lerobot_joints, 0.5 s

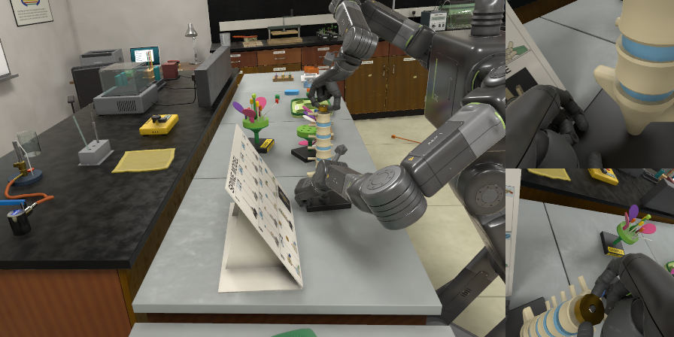R joints 123 25 -108 127 88 -100 140, 358 -119 292, 0 0 -100, 71 -70 0, 17, tips 17 25 107, 17 68 108, 7 45 63, -10 43 56, -22 42 51. L joints 58 28 -93 99 42 -33 66, 387 -70 18, -25 -43 -87, -87 50 0, 14, tips 17 -26 106, 17 -68 108, 6 -43 74, -10 -40 66, -21 -39 59. Torso joints 387. Base. Camera 443 1063 638, 11 -91 -40, -99 -9 -7
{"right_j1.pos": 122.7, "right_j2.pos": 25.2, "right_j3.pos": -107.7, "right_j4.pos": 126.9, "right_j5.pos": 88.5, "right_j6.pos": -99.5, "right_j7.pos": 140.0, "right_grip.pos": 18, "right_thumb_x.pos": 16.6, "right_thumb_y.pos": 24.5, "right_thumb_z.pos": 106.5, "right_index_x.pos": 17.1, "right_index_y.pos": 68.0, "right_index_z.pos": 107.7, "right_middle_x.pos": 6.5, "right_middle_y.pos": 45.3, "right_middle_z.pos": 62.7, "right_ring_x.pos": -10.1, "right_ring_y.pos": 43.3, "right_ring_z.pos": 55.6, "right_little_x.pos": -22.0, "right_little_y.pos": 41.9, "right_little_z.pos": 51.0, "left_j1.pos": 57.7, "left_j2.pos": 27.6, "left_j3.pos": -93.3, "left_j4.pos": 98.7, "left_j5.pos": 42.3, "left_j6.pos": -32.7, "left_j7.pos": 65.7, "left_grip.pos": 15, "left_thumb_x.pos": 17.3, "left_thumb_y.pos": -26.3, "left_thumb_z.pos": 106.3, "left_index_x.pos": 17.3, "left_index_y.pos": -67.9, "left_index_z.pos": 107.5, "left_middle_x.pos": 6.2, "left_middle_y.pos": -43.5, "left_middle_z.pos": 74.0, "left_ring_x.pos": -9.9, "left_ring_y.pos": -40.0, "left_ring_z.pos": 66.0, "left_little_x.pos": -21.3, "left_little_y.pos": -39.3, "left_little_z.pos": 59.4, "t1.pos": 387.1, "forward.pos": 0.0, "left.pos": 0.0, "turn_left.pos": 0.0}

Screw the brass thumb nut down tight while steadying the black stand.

{"right_j1.pos": 123.2, "right_j2.pos": 29.7, "right_j3.pos": -107.6, "right_j4.pos": 130.7, "right_j5.pos": 82.3, "right_j6.pos": -94.1, "right_j7.pos": 127.4, "right_grip.pos": 23, "right_thumb_x.pos": 16.2, "right_thumb_y.pos": 20.6, "right_thumb_z.pos": 106.4, "right_index_x.pos": 17.1, "right_index_y.pos": 70.3, "right_index_z.pos": 107.7, "right_middle_x.pos": 6.6, "right_middle_y.pos": 45.3, "right_middle_z.pos": 62.6, "right_ring_x.pos": -10.2, "right_ring_y.pos": 43.6, "right_ring_z.pos": 55.4, "right_little_x.pos": -21.7, "right_little_y.pos": 41.9, "right_little_z.pos": 51.2, "left_j1.pos": 57.4, "left_j2.pos": 27.6, "left_j3.pos": -93.3, "left_j4.pos": 98.6, "left_j5.pos": 41.9, "left_j6.pos": -32.6, "left_j7.pos": 65.7, "left_grip.pos": 17, "left_thumb_x.pos": 16.3, "left_thumb_y.pos": -24.3, "left_thumb_z.pos": 107.3, "left_index_x.pos": 17.3, "left_index_y.pos": -67.6, "left_index_z.pos": 107.5, "left_middle_x.pos": 6.2, "left_middle_y.pos": -43.2, "left_middle_z.pos": 74.1, "left_ring_x.pos": -10.0, "left_ring_y.pos": -40.0, "left_ring_z.pos": 66.0, "left_little_x.pos": -20.9, "left_little_y.pos": -39.3, "left_little_z.pos": 58.7, "t1.pos": 386.3, "forward.pos": 0.0, "left.pos": 0.0, "turn_left.pos": 0.0}
